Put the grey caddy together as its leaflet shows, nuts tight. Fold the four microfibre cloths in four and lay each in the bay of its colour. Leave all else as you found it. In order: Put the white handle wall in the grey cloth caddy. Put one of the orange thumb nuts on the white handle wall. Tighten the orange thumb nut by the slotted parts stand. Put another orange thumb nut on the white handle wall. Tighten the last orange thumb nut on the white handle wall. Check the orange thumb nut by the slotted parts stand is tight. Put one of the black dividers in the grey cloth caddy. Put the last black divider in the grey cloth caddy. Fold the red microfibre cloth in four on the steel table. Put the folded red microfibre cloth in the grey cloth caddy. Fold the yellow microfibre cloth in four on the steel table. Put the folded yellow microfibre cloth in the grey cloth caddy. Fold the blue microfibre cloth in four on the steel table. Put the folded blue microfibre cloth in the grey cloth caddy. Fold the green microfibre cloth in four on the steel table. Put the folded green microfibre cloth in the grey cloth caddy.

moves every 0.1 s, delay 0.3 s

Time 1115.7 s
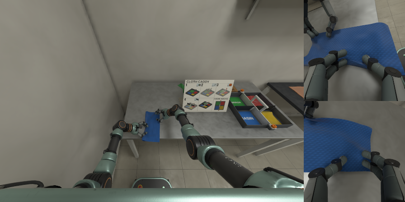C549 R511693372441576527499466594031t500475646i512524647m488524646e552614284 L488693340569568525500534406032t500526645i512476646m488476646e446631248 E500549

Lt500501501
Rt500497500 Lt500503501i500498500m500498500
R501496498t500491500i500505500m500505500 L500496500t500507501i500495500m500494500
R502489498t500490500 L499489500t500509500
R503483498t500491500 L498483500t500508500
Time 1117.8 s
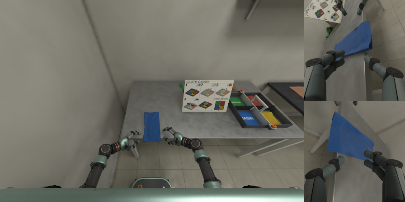C549 R525686323428542555500421561042t500469646i512529647m488529646e567631217 L473687319573540555501581441042t500530646i512471646m488471646e432630214 E500549

R497520486512500500500 L503518488512500500500
R497520487512500500500 L503519489511500500500
R497520486512500500500 L503519488511500500500
R498517488511500500500 L503517489511500500500
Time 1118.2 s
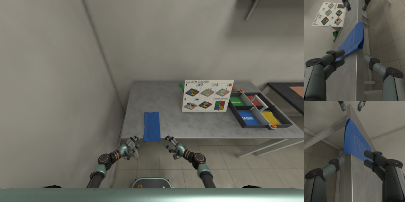C549 R526693313427529561500410544042t500469646i512529647m488529646e567630213 L473693313573530562501590456042t500530646i512471646m488471646e433630212 E500549

R498510492 L502509493
L500503497503500501500
hold
hold
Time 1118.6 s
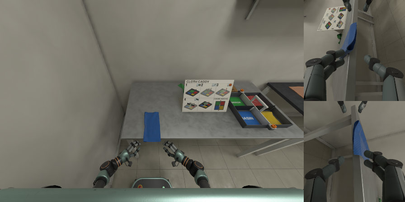C549 R525699309427520565501405531042t500469646i512529647m488529646e565631215 L475699309573521565501595468042t500530646i512471646m488471646e435631214 E500549

R494500507 L505500507
R489501513500500499500 L509501514
R485502518 L511502518
R485502518 L511502517
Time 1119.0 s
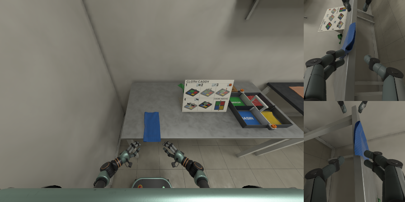C549 R524700310427521565501405531042t500469646i512529647m488529646e565631216 L475699310572521566500595469042t500530646i512471646m488471646e435631215 E500549

R485501517 L511501517
R485500517500499499500 L512501517
R484499516 L513500516
R485497514 L513497514
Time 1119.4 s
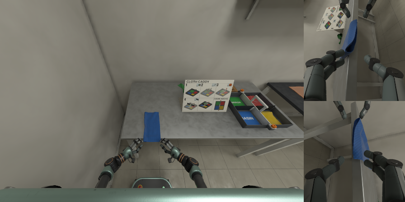C549 R519700316427521565500405531042t500469646i512529647m488529646e561632220 L479700316573521566501595469042t500530646i512471646m488471646e437632220 E500549

R490493508 L509493508
R497489503 L503489502
R500486499 L500486498
R500487498 L499487498
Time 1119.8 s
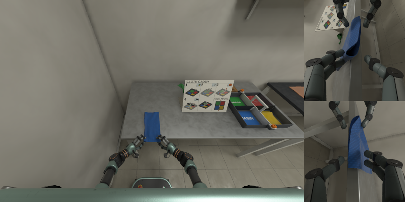C549 R512700322426522564499405531042t500469646i512529647m488529646e557633226 L484699322573521566501595469042t500530646i512471646m488471646e441633226 E500549

R500492498 L500492499
L500497499
R500499500
hold
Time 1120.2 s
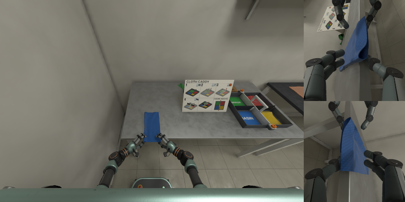C549 R512695323426522564499405531042t500469646i512529647m488529646e557633224 L484695323573521566500595469042t500530646i512471646m488471646e441633223 E500549

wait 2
Rt500502500i500498500m500499500 Lt500498499i500501500m500501500
R500500499t500507498i500495499m500495499 L500500499500501500500t500493498i500504499m500504499
R500501499t500505500i500495500m500495500 Lt500495500i500505500m500505500
R500501499t500505500i500495500 L501501499
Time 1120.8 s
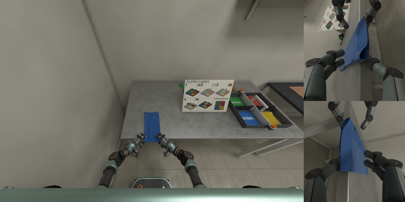C549 R512695323426522564499405531042t500469646i512529647m488529646e557633223 L484695322573521566500595469042t500530646i512471646m488471646e442632222 E500549

Rt500503501i500496501m500496501 Lt500497501i500504501m500504501
R500500498t500502500i500498500m500499500 L501500498t500496500i500504500m500504500
R500501498t500507498i500494499m500494499 L500500498t500495500i500505500m500505500
Rt500505500i500494500m500495500 L501501498t500495500i500505500m500505500
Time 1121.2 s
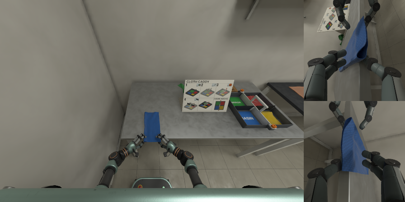C549 R512696322426522564499405531030t500476645i512523647m488524646e557633223 L485695322573521565500595469032t500525645i512476647m488475646e441633223 E500549

R500500499i500495500 Lt500496500i500505500m500505500
R500500499t500503501i500496500m500496500 L501500499t500495500i500505500m500505500
R500501499t500504500i500496500m500495500 L500500499i500505500m500505500
Rt500503499i500497499m500497499 L500501498t500496499i500503499m500503499
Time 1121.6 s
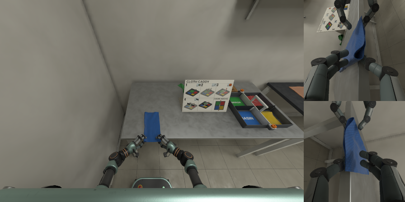C549 R512696322426522564499405531020t500481645i512518647m488519646e557633224 L485696322573521565500595469021t500519645i512481647m488481647e442633223 E500549

R500500499t500508497i500493498m500494498 Lt500490496i500508497m500507497
Rt500502500i500499500m500499500 Lt500485494i500512496m500512496
Rt500506498i500495499m500495499 Lt500487494m500512496
Rt500497502i500503501m500501501 Lt500492497
